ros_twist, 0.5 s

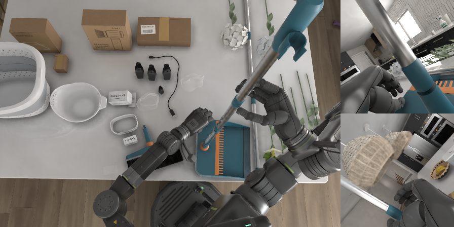R 232 -249 1596, 77 61 17, 62 -78 3, 40, tips 15 19 124, 21 74 125, 4 74 125, -13 75 122, -27 76 109. L 300 -322 1028, -11 -57 -81, 2 81 -58, 8, tips 15 -36 125, 21 -58 126, 3 -59 125, -13 -59 122, -27 -61 109. Camera 202 10 2171, 19 -20 -96, -70 -72 1

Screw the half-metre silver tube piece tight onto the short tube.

right_twist: {linear: {x: 0.009, y: 0.000, z: -0.001}, angular: {x: 0.00, y: -0.01, z: 1.21}}
right_gripper: {position: 0.040}
right_thumb: {thumb_x: 0.000, thumb_y: 0.000, thumb_z: 0.000}
right_index: {index_x: 0.000, index_y: 0.000, index_z: 0.000}
right_middle: {middle_x: 0.000, middle_y: 0.000, middle_z: 0.000}
right_ring: {ring_x: 0.000, ring_y: 0.000, ring_z: 0.000}
right_little: {little_x: 0.000, little_y: 0.000, little_z: 0.000}
left_twist: {linear: {x: 0.001, y: 0.000, z: 0.000}, angular: {x: 0.00, y: 0.00, z: 0.00}}
left_gripper: {position: 0.017}
left_thumb: {thumb_x: 0.000, thumb_y: 0.002, thumb_z: -0.001}
left_index: {index_x: 0.000, index_y: 0.000, index_z: 0.000}
left_middle: {middle_x: 0.000, middle_y: 0.000, middle_z: 0.000}
left_ring: {ring_x: 0.000, ring_y: 0.000, ring_z: 0.000}
left_little: {little_x: 0.000, little_y: 0.000, little_z: 0.000}
